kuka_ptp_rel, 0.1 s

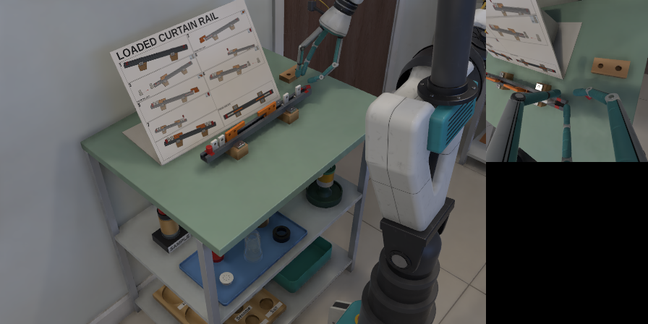R joints 120 89 -118 106 -71 63 -57, 509 -346 74, 28 41 -87, -32 -81 -49, 30, tips 0 -21 200, 19 10 200, -19 10 200. Torso joints 255. Camera -194 716 864, 50 -56 -66, -77 -64 -4

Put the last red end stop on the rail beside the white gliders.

PTP_REL {A1 -1.27, A2 0.96, A3 -1.41, A4 -1.84, A5 5.53, A6 -2.11, A7 -4.33}
GRIP(30.0)
